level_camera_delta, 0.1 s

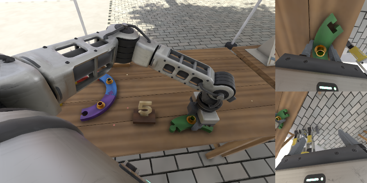R 439 170 -32, 0 100 0, 85 0 -52, 110. L 222 442 212, 1 100 0, -2 0 -100, 50. Base. Head 31 50. Camera 456, 0 77 64, 100 0 0

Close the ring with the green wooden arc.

R500500500 L500490500500500500490 B500500500
